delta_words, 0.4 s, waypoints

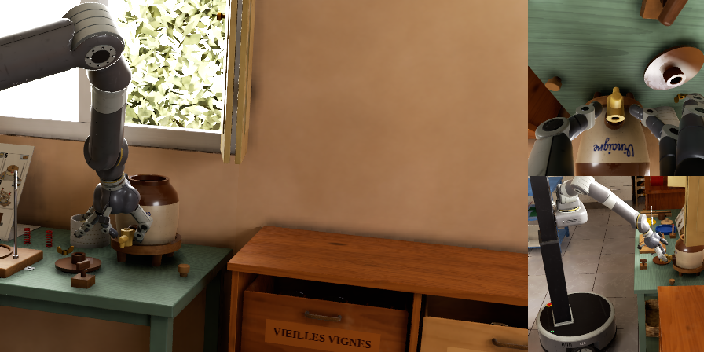R -332 492 1863, 9 84 53, -98 -4 22, 45, tips 0 -35 176, 30 117 164, 0 33 178, -30 120 162. Camera 1320, 1 17 99, 100 -6 0

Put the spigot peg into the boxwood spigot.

R left 6 up 26 near 31 tipnear 1 ccw 13 open 13t500494500i500508493m500506500r500506494
